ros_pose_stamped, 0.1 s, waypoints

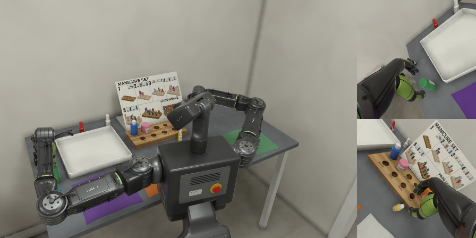R 522 -102 133, 0 -2 -100, 85 53 -1, 44, tips 15 17 125, 23 76 125, 6 77 125, -10 40 66, -22 39 60. L 331 560 136, 0 -1 -100, -96 -27 0, 56, tips 15 -11 125, 23 -82 126, 6 -82 126, -10 -41 66, -21 -39 60. Base. Camera -776 376 967, 81 -29 -51, -31 -95 5
right_pose: {position: {x: 0.5223, y: -0.1020, z: 0.1331}, orientation: {x: 0.484, y: 0.875, z: -0.007, w: 0.006}}
right_gripper: {position: 0.0440}
right_thumb: {thumb_x: 0.0154, thumb_y: 0.0175, thumb_z: 0.1246}
right_index: {index_x: 0.0234, index_y: 0.0764, index_z: 0.1253}
right_middle: {middle_x: 0.0063, middle_y: 0.0767, middle_z: 0.1255}
right_ring: {ring_x: -0.0099, ring_y: 0.0400, ring_z: 0.0662}
right_little: {little_x: -0.0216, little_y: 0.0388, little_z: 0.0595}
left_pose: {position: {x: 0.3308, y: 0.5595, z: 0.1364}, orientation: {x: 0.796, y: -0.605, z: 0.003, w: 0.001}}
left_gripper: {position: 0.0560}
left_thumb: {thumb_x: 0.0151, thumb_y: -0.0112, thumb_z: 0.1246}
left_index: {index_x: 0.0233, index_y: -0.0824, index_z: 0.1255}
left_middle: {middle_x: 0.0060, middle_y: -0.0821, middle_z: 0.1259}
left_ring: {ring_x: -0.0095, ring_y: -0.0406, ring_z: 0.0664}
left_little: {little_x: -0.0210, little_y: -0.0388, little_z: 0.0596}
base: {forward: 0.0000, left: 0.0000, turn_left: 0.000}

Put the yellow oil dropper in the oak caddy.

right_pose: {position: {x: 0.4996, y: -0.1012, z: 0.1147}, orientation: {x: 0.458, y: 0.889, z: -0.006, w: -0.005}}
right_gripper: {position: 0.0439}
right_thumb: {thumb_x: 0.0154, thumb_y: 0.0160, thumb_z: 0.1246}
right_middle: {middle_x: 0.0063, middle_y: 0.0773, middle_z: 0.1255}
right_ring: {ring_x: -0.0099, ring_y: 0.0410, ring_z: 0.0657}
right_little: {little_x: -0.0211, little_y: 0.0390, little_z: 0.0587}
left_pose: {position: {x: 0.3310, y: 0.5595, z: 0.1363}, orientation: {x: 0.796, y: -0.605, z: 0.003, w: 0.000}}
left_gripper: {position: 0.0559}
left_thumb: {thumb_x: 0.0154, thumb_y: -0.0110, thumb_z: 0.1247}
left_index: {index_x: 0.0233, index_y: -0.0828, index_z: 0.1255}
left_middle: {middle_x: 0.0059, middle_y: -0.0819, middle_z: 0.1259}
left_ring: {ring_x: -0.0096, ring_y: -0.0406, ring_z: 0.0666}
left_little: {little_x: -0.0215, little_y: -0.0390, little_z: 0.0587}
